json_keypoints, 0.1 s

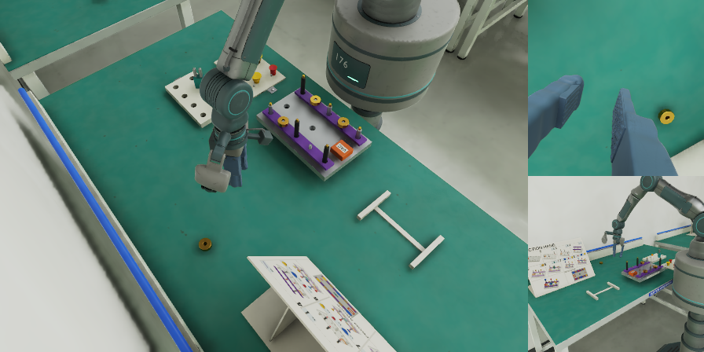R 660 125 920, 10 9 -99, 75 65 14, 36. Base. Camera 872 547 1652, -31 -45 -84, -79 61 -3
{"arm": {"points": [647.4, 113.9, 1038.8, 638.6, 106.5, 916.0, 680.9, 143.0, 923.7]}, "base": [0.0, 0.0, 0.000]}

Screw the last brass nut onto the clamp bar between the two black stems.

{"arm": {"points": [672.5, 124.7, 1033.0, 664.5, 119.7, 910.1, 712.3, 148.3, 918.7]}, "base": [0.1, -0.2, 0.000]}
